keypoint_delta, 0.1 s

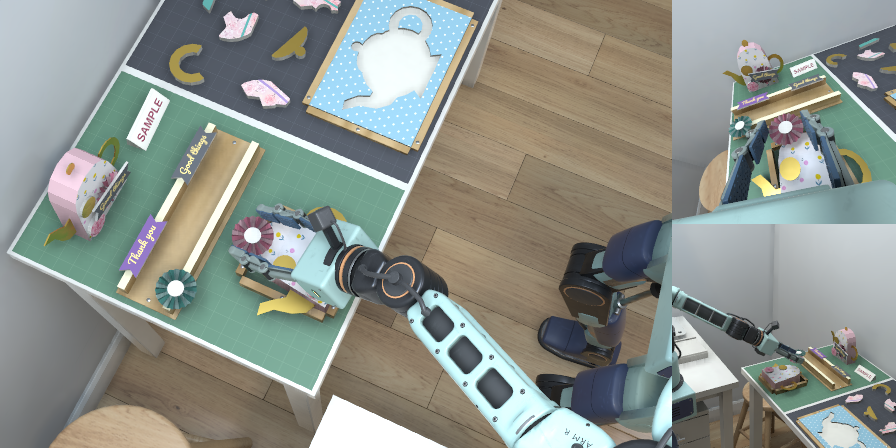R -110 1153 386, -71 55 43, 51 0 86, 58. Camera 1251, 0 94 33, 100 0 0

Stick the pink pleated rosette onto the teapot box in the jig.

R551497495502500506498500498
